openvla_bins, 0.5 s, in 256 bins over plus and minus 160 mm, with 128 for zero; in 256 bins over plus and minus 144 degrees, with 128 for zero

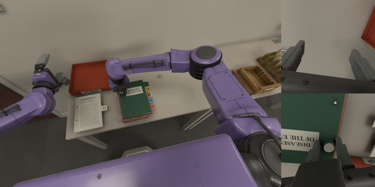R -107 -7 704, 0 49 87, -86 44 -25, 32. L -396 -123 558, -21 -77 61, 3 62 79, 94. Base. Head -12 60. Camera 686, 0 -50 -87

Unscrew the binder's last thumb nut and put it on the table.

128 128 128 128 156 177 87 128 128 128 128 128 128 255 128 128 128 128 128
